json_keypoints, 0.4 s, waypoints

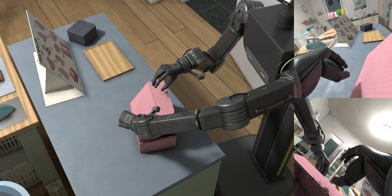R 529 -19 1098, 74 26 -61, 58 20 79, 46, tips 13 10 104, 20 68 105, 5 69 105, -8 34 55, -18 33 50. L 662 32 999, -18 -43 -88, -72 67 -18, 8, tips 13 -29 105, 18 -50 105, 3 -49 106, -10 -50 102, -23 -52 92. Base. Camera 775 888 2089, -14 -65 -75, -96 26 -5
{"right": {"points": [439.5, -51.0, 1172.2, 509.6, -25.9, 1072.4, 547.9, -12.6, 1124.6], "thumb": [12.6, 9.8, 104.4], "index": [20.1, 68.2, 105.3], "middle": [5.2, 68.8, 105.3], "ring": [-8.2, 34.0, 55.3], "little": [-18.0, 33.0, 49.6]}, "left": {"points": [683.0, 84.0, 1104.8, 651.6, 41.2, 996.3, 671.7, 22.7, 1001.3], "thumb": [12.7, -29.2, 104.7], "index": [17.5, -49.7, 105.2], "middle": [3.2, -49.4, 105.6], "ring": [-10.5, -50.1, 102.0], "little": [-23.4, -51.6, 91.8]}, "base": [0.0, 0.0, 0.000]}

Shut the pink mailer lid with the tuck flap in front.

{"right": {"points": [439.4, -52.1, 1172.1, 509.6, -26.9, 1072.4, 547.8, -13.5, 1124.6], "thumb": [12.7, 9.6, 104.4], "index": [20.1, 67.5, 105.3], "middle": [5.2, 68.0, 105.3], "little": [-17.9, 33.0, 49.7]}, "left": {"points": [687.8, 36.8, 1042.6, 657.0, -6.9, 934.3, 677.6, -24.7, 939.1], "index": [17.5, -49.7, 105.0], "middle": [4.0, -49.9, 105.1], "ring": [-10.5, -50.3, 102.0], "little": [-23.2, -52.3, 91.8]}, "base": [0.1, 0.2, 0.000]}
